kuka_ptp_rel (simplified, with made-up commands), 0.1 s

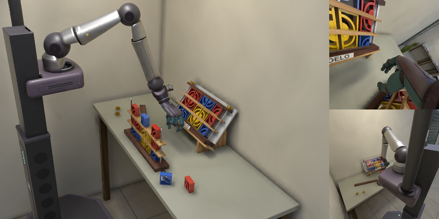R joints 28 66 0 93 74 -30 -42, 494 -326 134, -9 -9 -99, 38 -92 5, 35, tips 15 22 124, 24 72 125, 6 72 125, -10 41 66, -21 40 59. Torso joints 889. Base. Camera -373 -1467 960, 51 73 -45, 83 -56 4

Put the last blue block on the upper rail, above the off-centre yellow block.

PTP_REL {A1 0.06, A2 -0.03, A3 -0.01, A4 0.05, A5 -0.13, A6 0.06, A7 0.09}
SET_base({forward -3.9, left -9.6, turn_left 0.01})
